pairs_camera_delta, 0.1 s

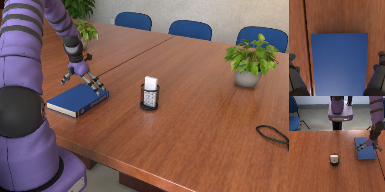R -276 -34 1183, 5 79 61, 89 25 -39, 126, tips 18 -101 127, 18 102 129, -18 100 130, -18 -102 129. Camera 1322, 5 -89 -45

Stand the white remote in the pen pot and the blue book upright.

position x=+4 y=+3 z=+4 thumb thumb_x=+0 thumb_y=+1 thumb_z=+0 index index_x=+0 index_y=+1 index_z=-1 middle middle_x=+0 middle_y=+2 middle_z=-2 ring ring_x=+0 ring_y=+0 ring_z=+0
